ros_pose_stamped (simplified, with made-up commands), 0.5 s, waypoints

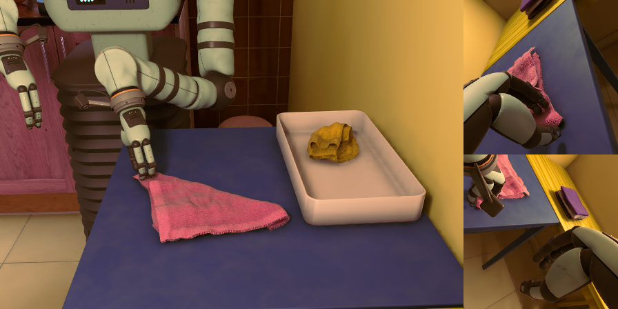R 434 -89 922, 1 0 -100, 87 50 1, 28, tips 13 19 105, 18 60 106, 4 60 105. L 455 101 820, 5 3 -100, -86 -50 -6, 27, tips 13 -19 104, 17 -59 105, 4 -59 105. Base. Camera 1234 259 1271, -88 2 -48, 2 100 -1
right_pose: {position: {x: 0.4345, y: -0.0886, z: 0.9220}, orientation: {x: 0.499, y: 0.866, z: 0.002, w: 0.004}}
right_gripper: {position: 0.0282}
right_thumb: {thumb_x: 0.0128, thumb_y: 0.0190, thumb_z: 0.1045}
right_index: {index_x: 0.0176, index_y: 0.0598, index_z: 0.1056}
right_middle: {middle_x: 0.0036, middle_y: 0.0596, middle_z: 0.1054}
left_pose: {position: {x: 0.4553, y: 0.1008, z: 0.8200}, orientation: {x: -0.866, y: 0.499, z: -0.013, w: 0.026}}
left_gripper: {position: 0.0271}
left_thumb: {thumb_x: 0.0128, thumb_y: -0.0194, thumb_z: 0.1040}
left_index: {index_x: 0.0174, index_y: -0.0590, index_z: 0.1048}
left_middle: {middle_x: 0.0036, middle_y: -0.0591, middle_z: 0.1052}
base: {forward: 0.0000, left: 0.0000, turn_left: 0.000}

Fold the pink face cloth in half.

right_pose: {position: {x: 0.4347, y: -0.0818, z: 0.9220}, orientation: {x: 0.495, y: 0.869, z: 0.001, w: 0.004}}
right_thumb: {thumb_x: 0.0130, thumb_y: 0.0189, thumb_z: 0.1045}
right_index: {index_x: 0.0176, index_y: 0.0594, index_z: 0.1056}
right_middle: {middle_x: 0.0036, middle_y: 0.0597, middle_z: 0.1054}
left_pose: {position: {x: 0.4582, y: 0.1047, z: 0.8572}, orientation: {x: -0.837, y: 0.546, z: -0.010, w: 0.023}}
left_gripper: {position: 0.0265}
left_thumb: {thumb_x: 0.0128, thumb_y: -0.0197, thumb_z: 0.1040}
left_index: {index_x: 0.0174, index_y: -0.0586, index_z: 0.1048}
left_middle: {middle_x: 0.0037, middle_y: -0.0592, middle_z: 0.1053}
base: {forward: 0.0002, left: 0.0000, turn_left: 0.000}
